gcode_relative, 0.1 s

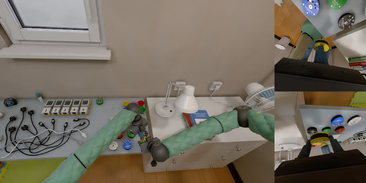R 523 249 918, 61 20 -76, -31 95 0, 59. L 536 265 941, -35 -29 -89, 64 -76 0, 0. Camera 166 377 1719, 70 -10 -70, -8 -99 7

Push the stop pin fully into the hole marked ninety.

T1 G91 G1 X-0.1 Y-0.3 Z-4.9 A0.1 B-0.1 C1.5 S44.6
T2 G91 G1 X7.6 Y6.1 Z11.4 A0.0 B0.0 C0.0 S0.5
